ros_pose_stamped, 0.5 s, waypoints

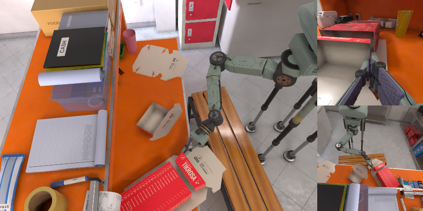R 791 345 82, 72 64 -27, 65 -76 -3, 0. Camera 862 752 1230, 3 -52 -85, -100 5 -6
pose: {position: {x: 0.7909, y: 0.3454, z: 0.0825}, orientation: {x: -0.748, y: -0.270, z: -0.564, w: 0.221}}
gripper: {position: 0.0003}

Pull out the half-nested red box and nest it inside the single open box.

pose: {position: {x: 0.7902, y: 0.2791, z: 0.2224}, orientation: {x: -0.904, y: -0.157, z: -0.376, w: 0.129}}
gripper: {position: 0.0000}
